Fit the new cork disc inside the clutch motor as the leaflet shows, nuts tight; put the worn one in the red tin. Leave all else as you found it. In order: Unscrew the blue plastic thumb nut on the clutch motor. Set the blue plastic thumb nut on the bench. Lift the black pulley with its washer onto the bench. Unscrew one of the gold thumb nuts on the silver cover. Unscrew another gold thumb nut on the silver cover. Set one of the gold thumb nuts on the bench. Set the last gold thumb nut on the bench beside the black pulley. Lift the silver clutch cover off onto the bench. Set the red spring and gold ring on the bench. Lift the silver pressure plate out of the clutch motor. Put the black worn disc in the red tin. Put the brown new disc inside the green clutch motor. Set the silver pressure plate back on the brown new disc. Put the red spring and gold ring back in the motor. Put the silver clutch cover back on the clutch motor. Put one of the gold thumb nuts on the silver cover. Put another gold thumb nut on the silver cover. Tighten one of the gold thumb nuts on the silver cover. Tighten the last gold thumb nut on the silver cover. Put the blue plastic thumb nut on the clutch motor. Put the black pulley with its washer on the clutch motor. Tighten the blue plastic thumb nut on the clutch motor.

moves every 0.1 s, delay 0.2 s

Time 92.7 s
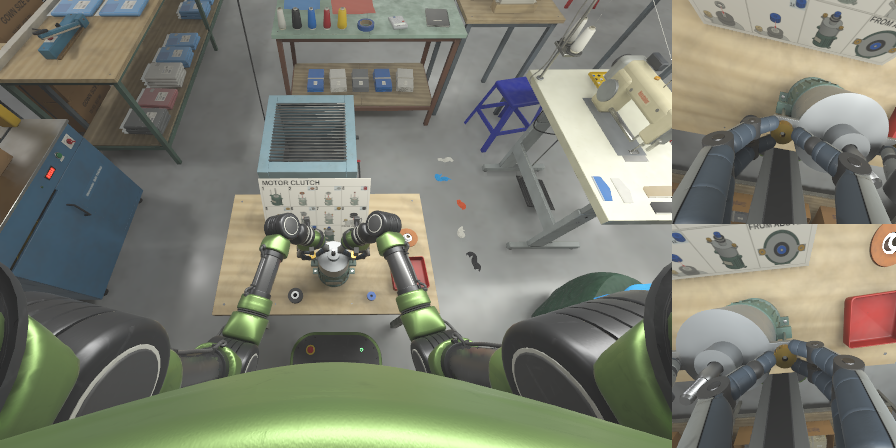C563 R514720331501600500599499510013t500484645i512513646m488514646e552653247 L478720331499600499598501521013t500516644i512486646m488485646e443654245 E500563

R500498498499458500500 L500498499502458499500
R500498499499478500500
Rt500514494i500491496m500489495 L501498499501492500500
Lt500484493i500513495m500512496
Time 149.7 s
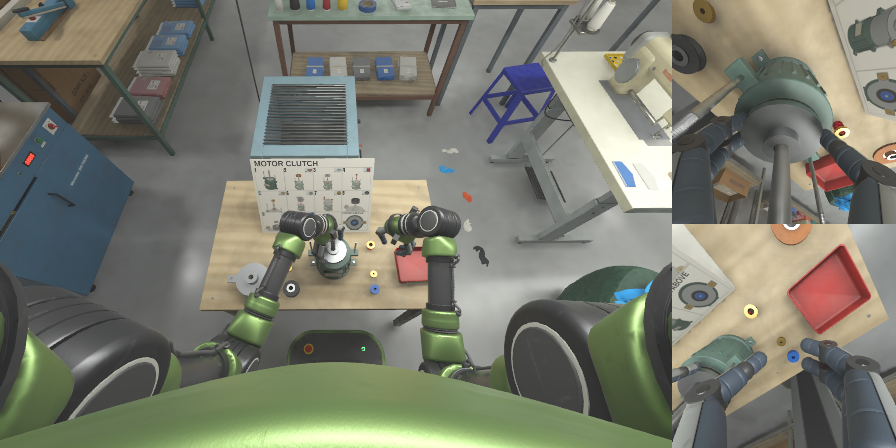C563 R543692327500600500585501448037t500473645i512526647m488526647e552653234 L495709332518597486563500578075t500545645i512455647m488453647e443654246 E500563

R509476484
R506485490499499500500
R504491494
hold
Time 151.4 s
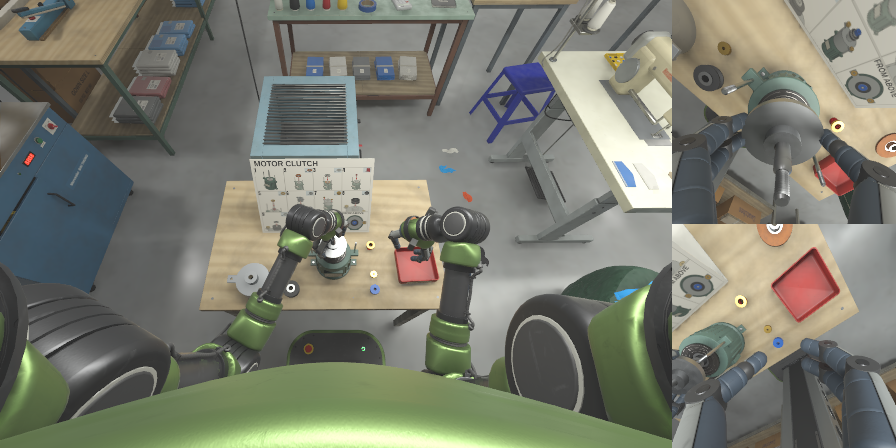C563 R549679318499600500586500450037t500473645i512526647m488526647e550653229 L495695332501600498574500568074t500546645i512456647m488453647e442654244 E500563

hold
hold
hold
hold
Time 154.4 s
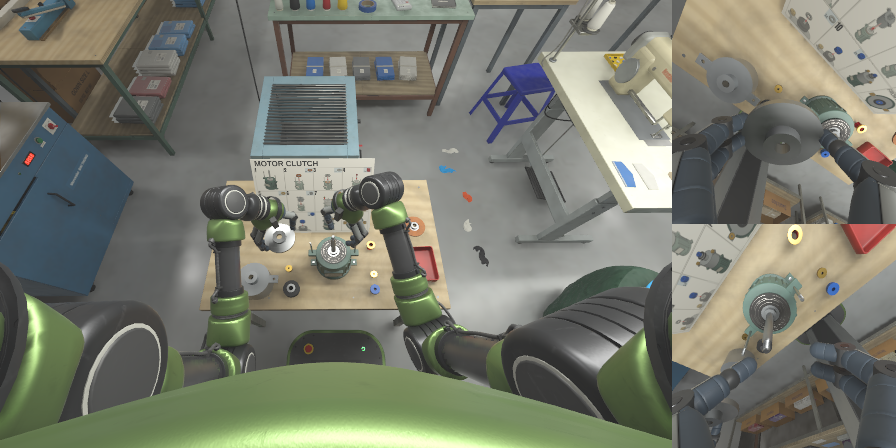C563 R500676330486596477577496436049t500466633i512532633m488533634e549653254 L454678329505600493582500558074t500546645i512456647m488453647e442654243 E500563

R501546498501506501500t500502498i500496499m500498498 L483534497
R503530498501504501500t500502497i500498498m500497497 L494522498
R502516499t500502499i500497500m500498499 L498512499
Rt500505498i500497499m500497499
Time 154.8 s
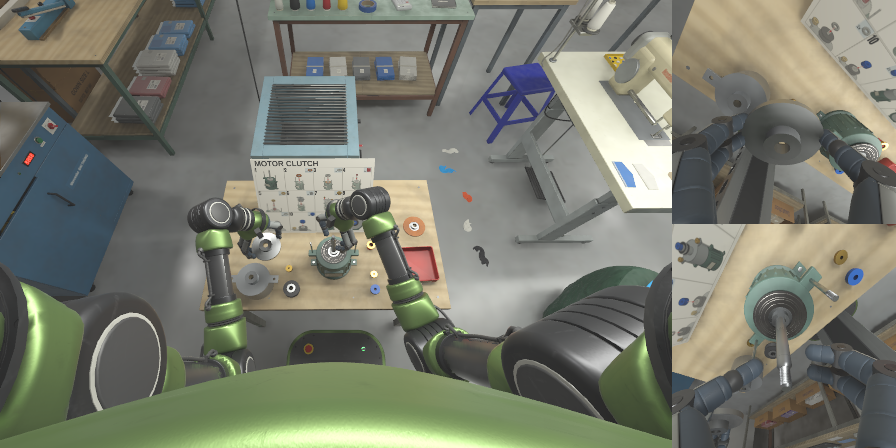C563 R496691330482595476571496430041t500471630i512528631m488529631e549653253 L444691328505600493582500558074t500546645i512456647m488453647e444653239 E500563

Rt500510496i500494498m500493498
Rt500502499i500498499m500498499
Rt500497501i500501500
Rm500502501 L501498499
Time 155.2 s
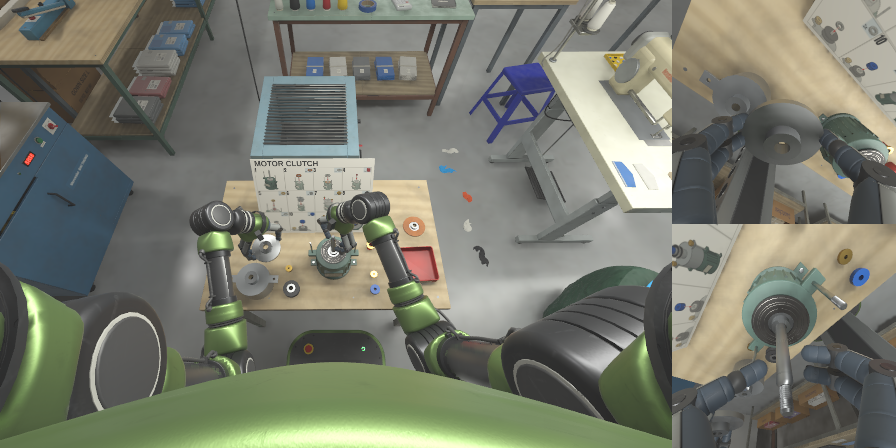C563 R496694330481595477570496429030t500477627i512524630m488525630e550653251 L443693328505600493582500558074t500546645i512456647m488453647e444653238 E500563

Ri500502501m500501501
R501500499t500499501
hold
hold
R501500499
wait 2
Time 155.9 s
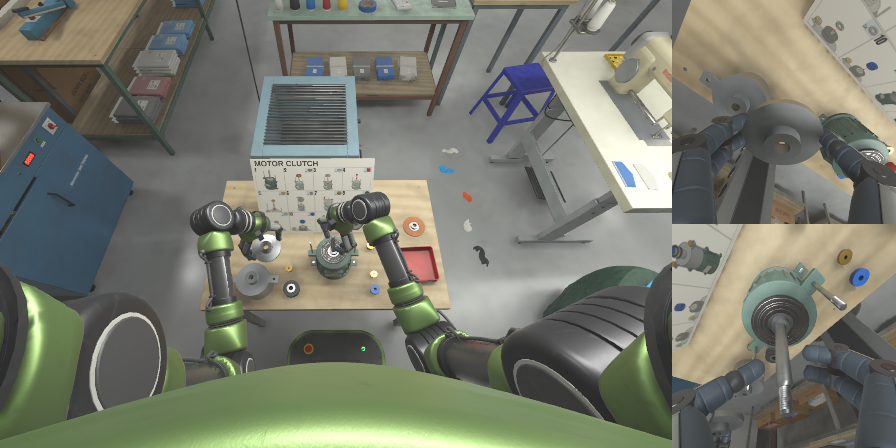C563 R496694330482595477570496429036t500472630i512526630m488526631e550653251 L444693328505600493582500558074t500546645i512456647m488453647e444653239 E500563

R501510499500503500500
R501521499500506500500
R501531498500508500500
R501533498500507500500
R501530498500505500500
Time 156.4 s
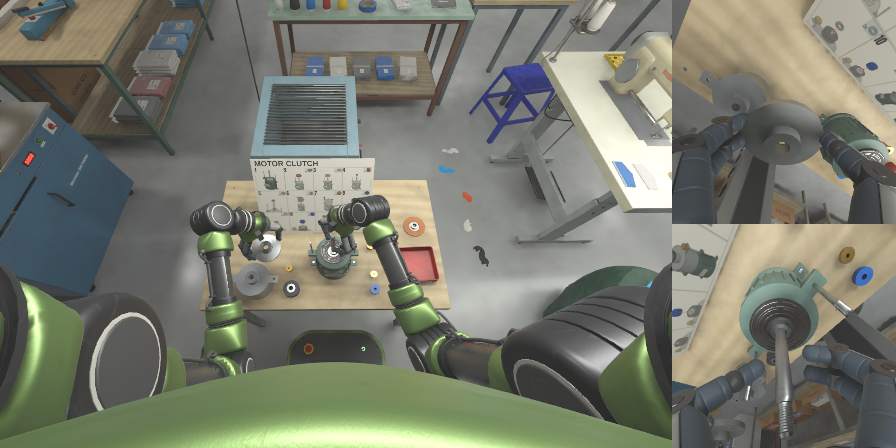C563 R496699330481595477568496426036t500472630i512526630m488526631e550653250 L444693328505600493582500558074t500546645i512456647m488453647e444653239 E500563

R501524499
R501516500
hold
R500503499501500500500
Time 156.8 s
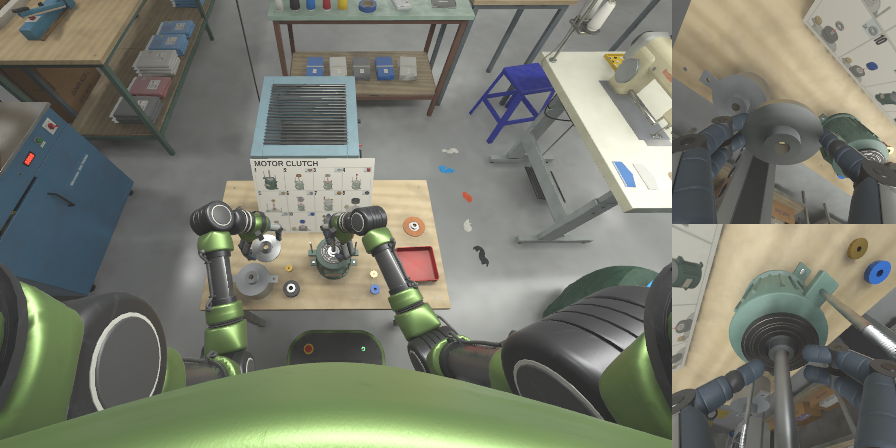C563 R497708330480595478564496423036t500472630i512526630m488526631e551653248 L443693328505600493582500558074t500546645i512456647m488453647e444653239 E500563

R500500499
hold
hold
hold
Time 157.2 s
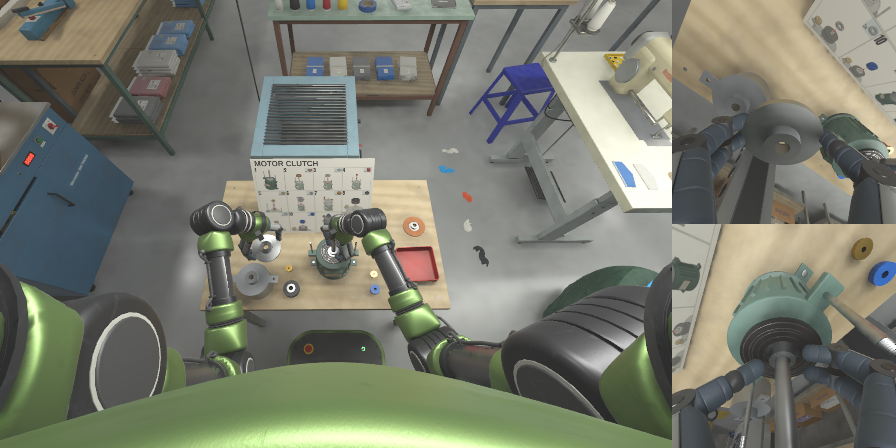C563 R497710330480596479564496423036t500472630i512526630m488526631e551653248 L444693328505600493582500558074t500546645i512456647m488453647e444653239 E500563

hold
R500499499
hold
R500498499
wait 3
R500500499
R500502499
R500504499
R500506499
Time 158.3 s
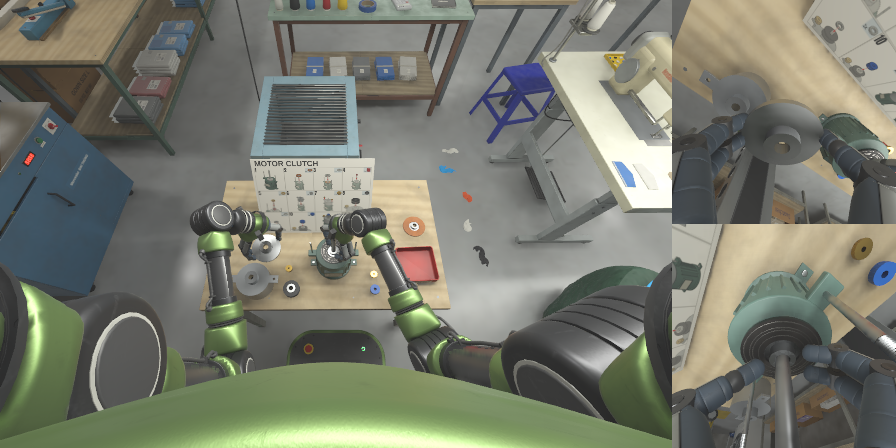C563 R496710330480596479563496423036t500472630i512526630m488526631e551653248 L443693328505600493582500558074t500546645i512456647m488453647e444653239 E500563

R500507499
R500507499
R501499499
hold
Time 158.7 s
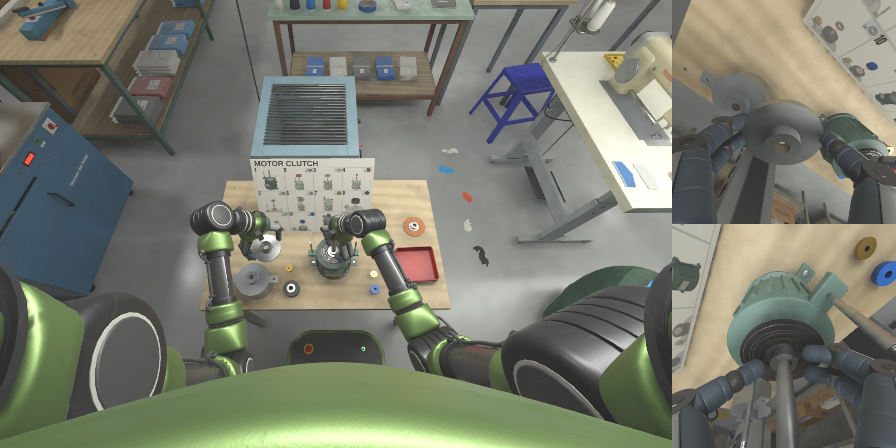C563 R496711331479596479563497423036t500473629i512526630m488526631e551653248 L443693328505600493582500558074t500546645i512456647m488453647e444653239 E500563

Ri500500501
hold
hold
hold
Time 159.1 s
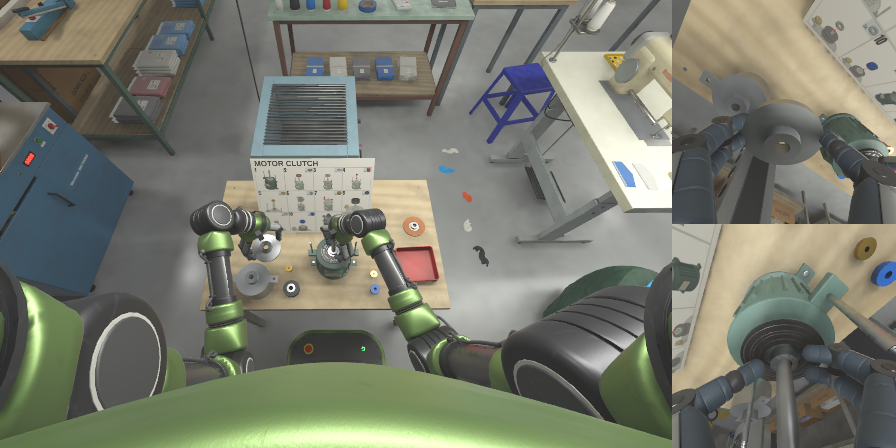C563 R496711331479596479563496423036t500473629i512526630m488526631e551653249 L444693328505600493582500558074t500546645i512456647m488453647e444653239 E500563

R500500498t500505500i500495500m500495500
R500502498
R500503499t500505500i500495500m500495500
R501505499t500505500i500495500m500495500
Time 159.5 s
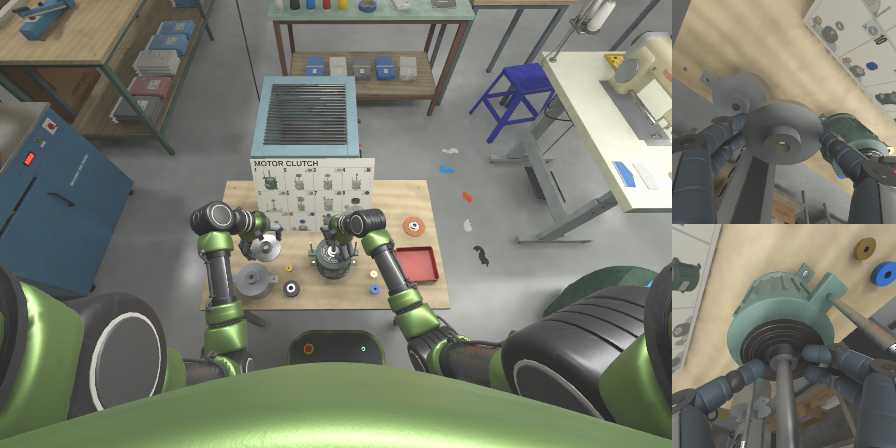C563 R496711331480596479563496423035t500474630i512525631m488525631e551653248 L443693328505600493582500558074t500546645i512456647m488453647e444653239 E500563

R501506498t500505500i500495500m500495500
R501505498t500505500m500495500
R501503498t500499500i500496501m500495500
R501503498m500495500
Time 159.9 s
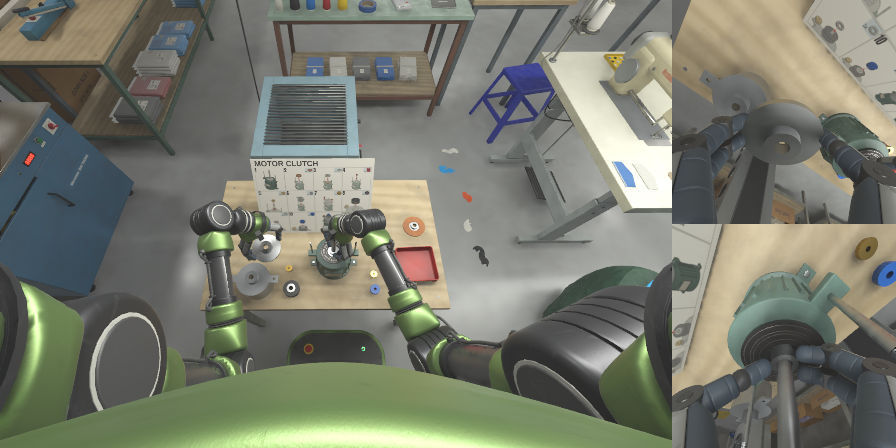C563 R496711331479596479563497423022t500480629i512519629m488519631e551653249 L443693328505600493582500558074t500546645i512456647m488453647e444653239 E500563

Ri500497501m500500499
R500504498i500496501m500501499
Rt500501500i500501501m500498499
Rt500508496i500495499m500492497
R500503499t500515491i500490496m500487494
Rt500518489i500487494m500485492
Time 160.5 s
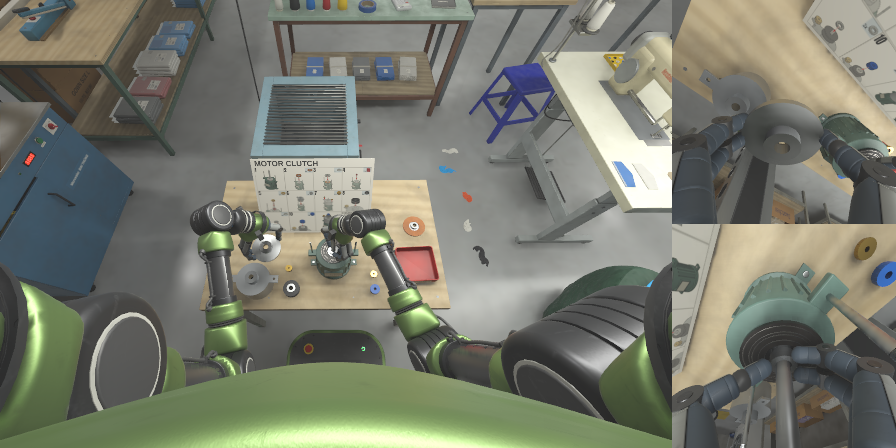C563 R496711331480596479563496423019t500480629i512516629m488516630e551653249 L443693328505600493582500558074t500546645i512456647m488453647e443653239 E500563

Rt500516491m500484492
Rt500513493m500484491
hold
Ri500486493
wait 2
R500496498501500499500
R500489498503499498500
R500481498505499497500
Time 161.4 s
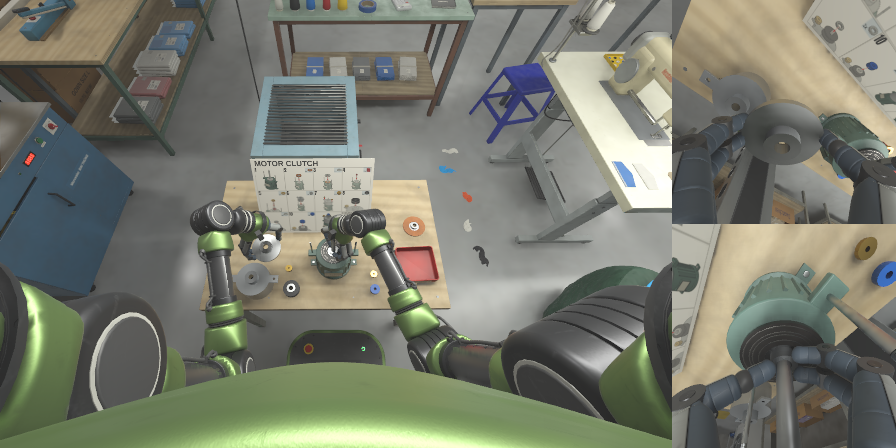C563 R496711331479596479563496423015t500483626i512516629m488516631e551653249 L443693329505600493582500558074t500546645i512456647m488453647e443653239 E500563

R500475498507498496500t500510495i500490494m500486492
R499473497509495495500m500487492
R498471497511492494500t500513494i500489494m500486491
R499472498512490493500t500515491i500488493m500485490
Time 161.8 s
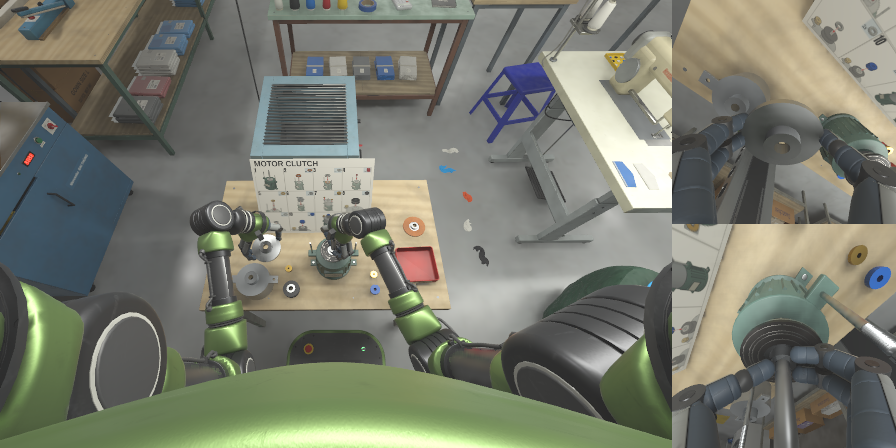C563 R496706330482597482564498423015t500482628i512514629m488515631e551653246 L443693328505600493582500558074t500546645i512456647m488453647e443653238 E500563

R499473499510489494500t500512494i500492496m500488493
R499475500508489495500
R499478500507490496500t500514492i500491495m500487493
R499484500505493497500t500515491i500490494m500486492
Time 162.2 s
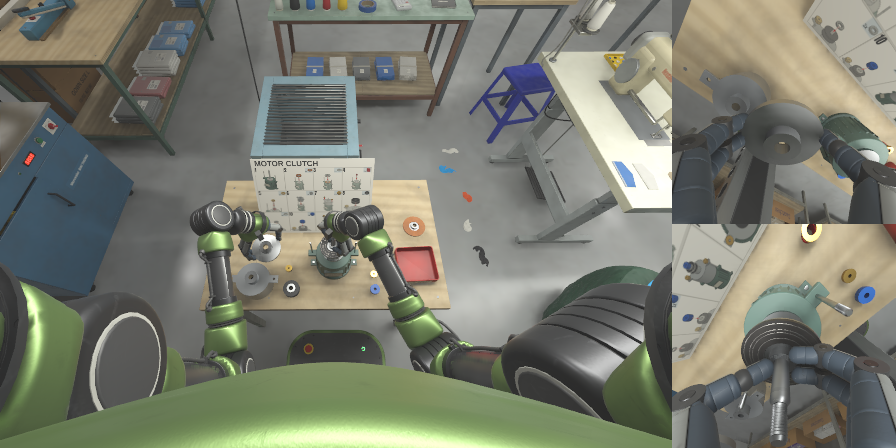C563 R497698330491599493572502431015t500482629i512513629m488514630e552654245 L443693328505600493582500558074t500546645i512456647m488453647e443653239 E500563

R499490500
hold
hold
hold
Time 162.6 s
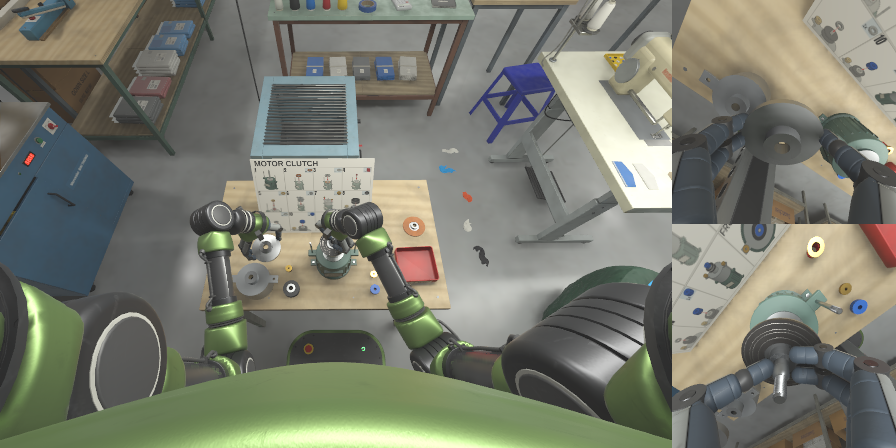C563 R497693330495600497578503437015t500482629i512514629m488514630e552654245 L443693328505600493582500558074t500546645i512456647m488453647e443653239 E500563

R500486500500500501500
R500475500499501502500
R500464500497502503500
R500460500497502503500t500514492m500487492
R500457500496502503500t500512493i500492495m500488493
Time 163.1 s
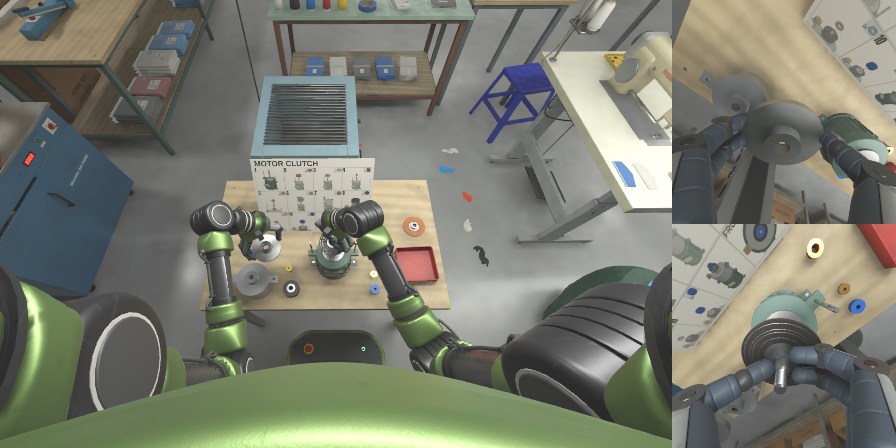C563 R497690330494600497577503437015t500482629i512514629m488514630e551654245 L443693328505600493582500558074t500546645i512456647m488453647e443653239 E500563

R504457500497502502500t500510495i500494496m500490494
R523466499t500512494i500492496m500489494
R544478497499502501500t500514492i500491495m500487493
R561491496t500515491m500487492
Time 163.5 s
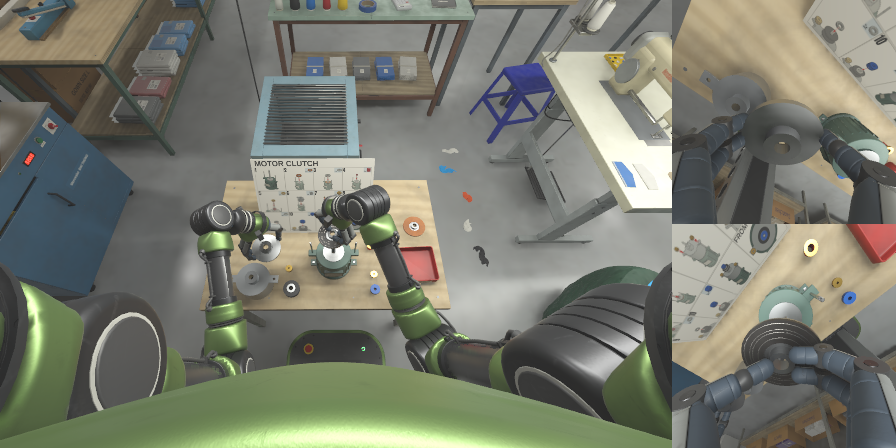C563 R497677331490599494576503435015t500482629i512513629m488514630e550653250 L444693328505600493582500558074t500546645i512456647m488453647e444653239 E500563

R568499495t500516490i500490494m500486492
R570506495500501500500t500516491i500490495
R570511495
R569513495500501500500
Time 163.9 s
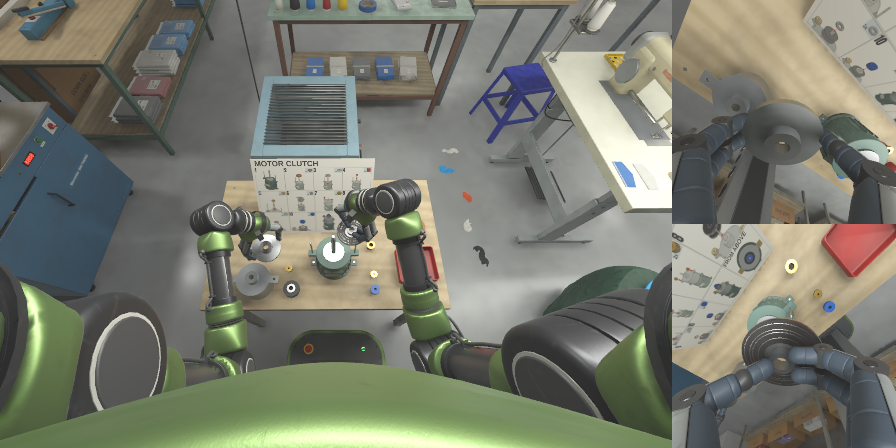C563 R513671330489599493575504434015t500482629i512513629m488514630e552654246 L444693328505600493582500558074t500546645i512456647m488453647e444653238 E500563

R569514495
R569514495500502499500
R569516495
R567522495499502499500
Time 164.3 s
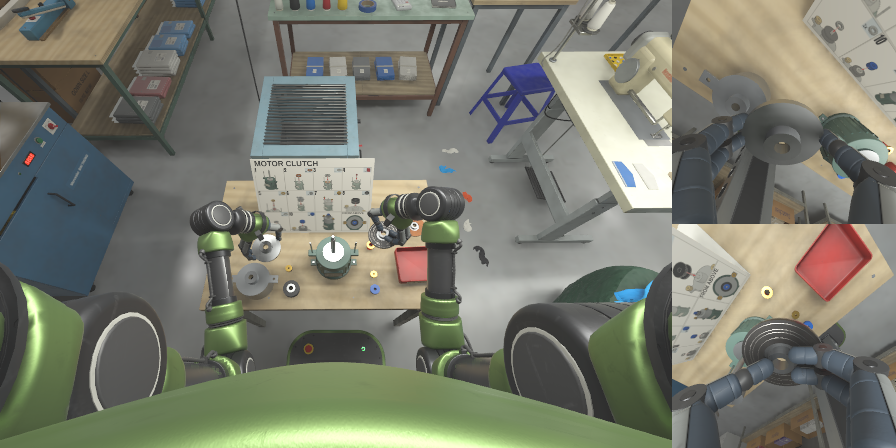C563 R536675329488599493574504433015t500481629i512513629m488514630e553654241 L443693328505600493582500558074t500546645i512456647m488453647e443653239 E500563

R561530496t500515491i500491495m500487493
R549543497500501500500
R534555497500501500500
R519564498
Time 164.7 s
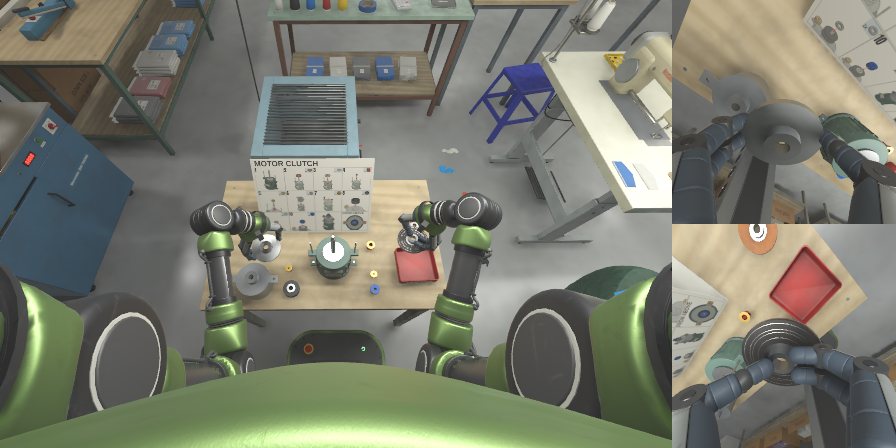C563 R558682327488599493572504431015t500481629i512513629m488514630e552654241 L443693328505600493582500558074t500546645i512456647m488453647e443653239 E500563

R509568498500501499500
R503569499500501499500
R500568498
R500560499500502500500
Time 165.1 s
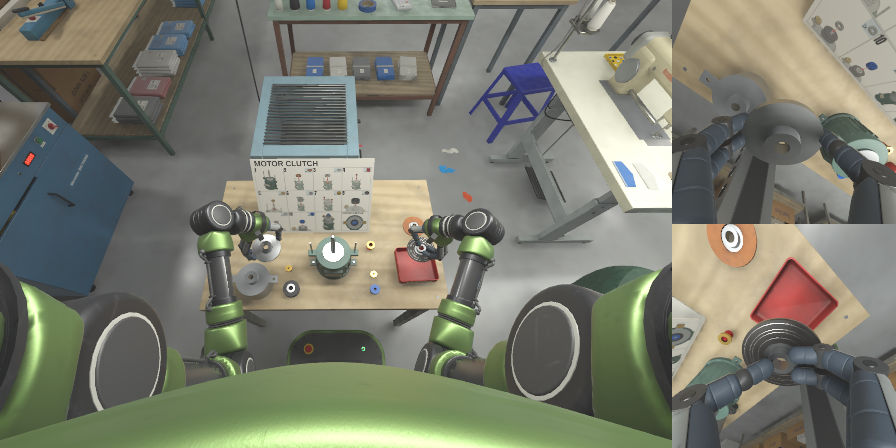C563 R567702327487599493572504431015t500481629i512513629m488514630e551654240 L443693328505600493582500558074t500546645i512456647m488453647e443653239 E500563

R500549499
R500531499i500491496
R500517498
Rm500488494
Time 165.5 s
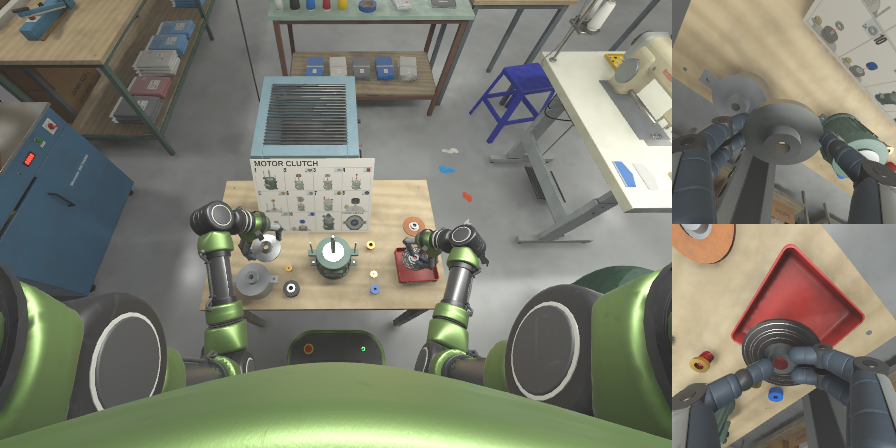C563 R567723327487599492571504429015t500481629i512513629m488514630e552654241 L443693328505600493582500558074t500546645i512456647m488453647e443653239 E500563

hold
hold
hold
R509500498505501503500
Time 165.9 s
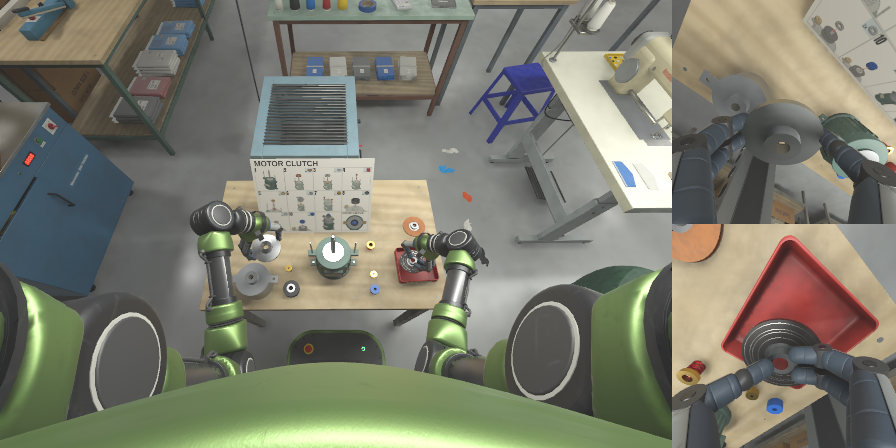C563 R567728326487599493570504429015t500481629i512513629m488514630e552654241 L443693328505600493582500558074t500546645i512456647m488453647e443653239 E500563

R518502497508501506500
R518511497508502506500
R513519498
R505524499
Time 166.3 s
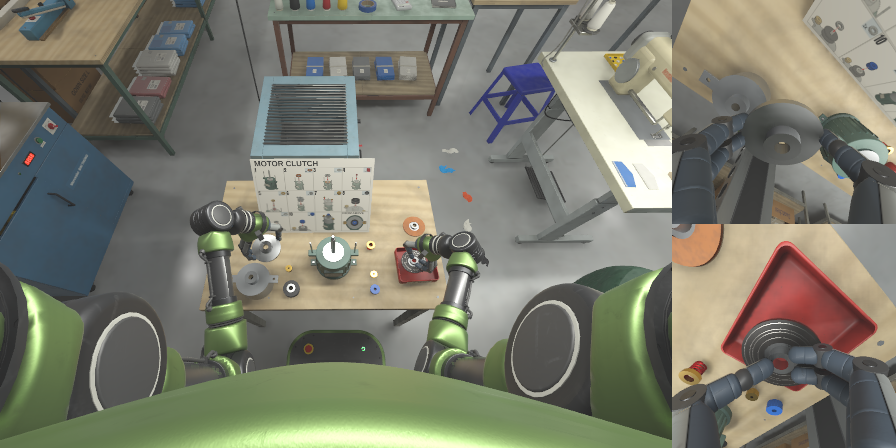C563 R569728326485599496570508429015t500481629i512513629m488514630e552654241 L443693328505600493582500558074t500546645i512456647m488453647e443653239 E500563

R502523500500500500500
R500519499
R500514499
hold
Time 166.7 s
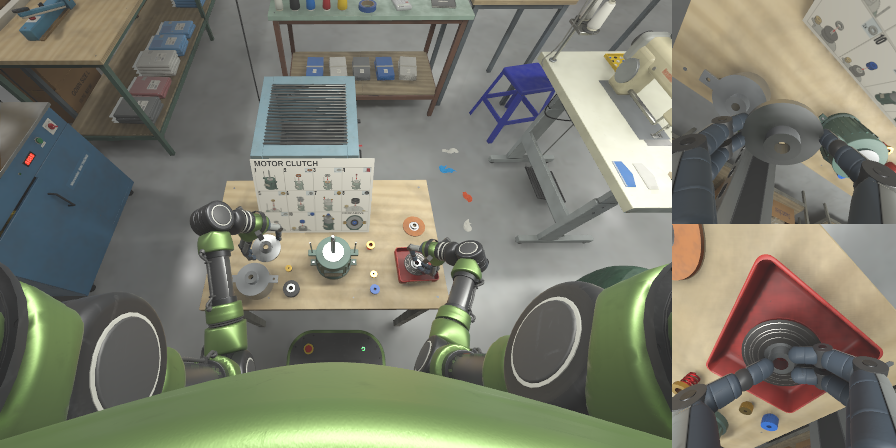C563 R572735326481598501569513429015t500481629i512513629m488514630e553654244 L443693328505600493582500558074t500546645i512456647m488453647e443653239 E500563

R500503499
hold
hold
hold
